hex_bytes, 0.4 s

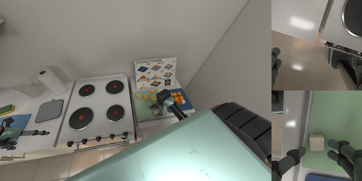R 179 721 314, 0 100 0, -39 0 92, 39, tips 0 -28 146, 12 28 146, -12 27 147. L -566 546 76, 0 100 0, 91 0 41, 126, tips 0 75 145, 12 -74 147, -12 -74 147. Base. Head -24 54. Camera 791, 0 81 59, 100 0 0

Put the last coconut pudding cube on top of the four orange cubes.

7F67F794C7F47F781CB12800800800800800800800800800800800800800800800000800800800800800800800800800800800800800800
